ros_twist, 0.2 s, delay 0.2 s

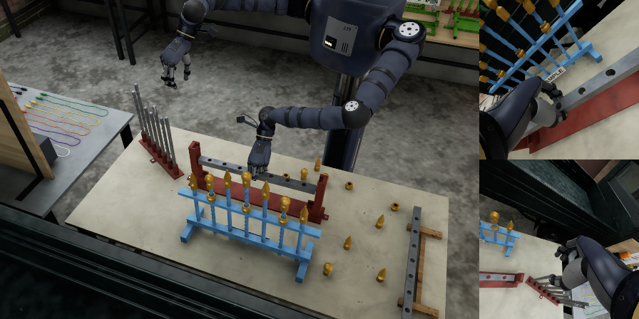R 662 -261 492, 0 0 -100, 100 0 0, 40, tips 15 20 125, 24 74 126, 6 74 125, -10 40 66, -21 39 59. L 561 -12 143, 0 2 -100, -93 -37 -1, 20, tips 15 -29 124, 23 -64 126, 6 -65 125, -10 -43 56, -22 -42 51. Base. Camera 1343 652 1252, -51 -48 -71, -68 73 -1

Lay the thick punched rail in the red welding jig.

right_twist: {linear: {x: 0.000, y: 0.000, z: 0.000}, angular: {x: 0.00, y: 0.00, z: 0.00}}
right_gripper: {position: 0.040}
right_thumb: {thumb_x: 0.000, thumb_y: 0.000, thumb_z: 0.000}
right_index: {index_x: 0.000, index_y: 0.000, index_z: 0.000}
right_middle: {middle_x: 0.000, middle_y: 0.000, middle_z: 0.000}
right_ring: {ring_x: 0.000, ring_y: 0.000, ring_z: 0.000}
right_little: {little_x: 0.000, little_y: 0.000, little_z: 0.000}
left_twist: {linear: {x: 0.004, y: 0.001, z: -0.105}, angular: {x: 0.00, y: 0.00, z: 0.00}}
left_gripper: {position: 0.005}
left_thumb: {thumb_x: 0.000, thumb_y: 0.000, thumb_z: 0.000}
left_index: {index_x: 0.000, index_y: 0.000, index_z: 0.000}
left_middle: {middle_x: 0.000, middle_y: 0.000, middle_z: 0.000}
left_ring: {ring_x: 0.000, ring_y: 0.000, ring_z: 0.000}
left_little: {little_x: 0.000, little_y: 0.000, little_z: 0.000}
cmd_vel: {linear: {x: 0.000, y: 0.000}, angular: {z: 0.00}}
